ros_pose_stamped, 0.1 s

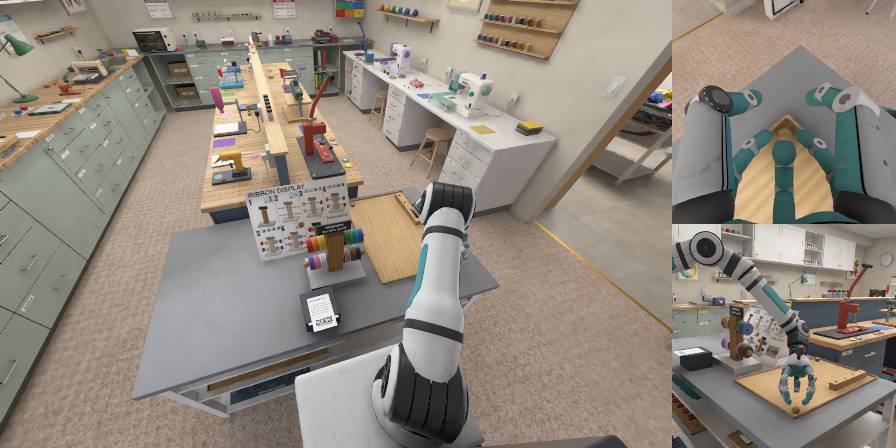R 471 -484 50, -49 -51 -71, -4 82 -57, 50, tips 0 -53 147, 50 -17 147, 14 20 147, 13 -17 94, -23 -7 147. Base. Camera 21 161 844, 67 -20 -71, -28 -96 0
pose: {position: {x: 0.4709, y: -0.4845, z: 0.0502}, orientation: {x: -0.058, y: -0.922, z: 0.294, w: 0.244}}
gripper: {position: 0.0496}
thumb: {thumb_x: 0.0000, thumb_y: -0.0530, thumb_z: 0.1469}
index: {index_x: 0.0503, index_y: -0.0166, index_z: 0.1466}
middle: {middle_x: 0.0142, middle_y: 0.0197, middle_z: 0.1470}
ring: {ring_x: 0.0125, ring_y: -0.0170, ring_z: 0.0936}
little: {little_x: -0.0230, little_y: -0.0072, little_z: 0.1469}
base: {forward: 0.0000, left: 0.0000, turn_left: 0.000}

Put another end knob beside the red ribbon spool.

pose: {position: {x: 0.4698, y: -0.4847, z: 0.0323}, orientation: {x: -0.062, y: -0.921, z: 0.294, w: 0.246}}
gripper: {position: 0.0495}
thumb: {thumb_x: 0.0000, thumb_y: -0.0534, thumb_z: 0.1471}
index: {index_x: 0.0506, index_y: -0.0166, index_z: 0.1466}
middle: {middle_x: 0.0139, middle_y: 0.0195, middle_z: 0.1469}
ring: {ring_x: 0.0126, ring_y: -0.0170, ring_z: 0.0933}
little: {little_x: -0.0228, little_y: -0.0070, little_z: 0.1469}
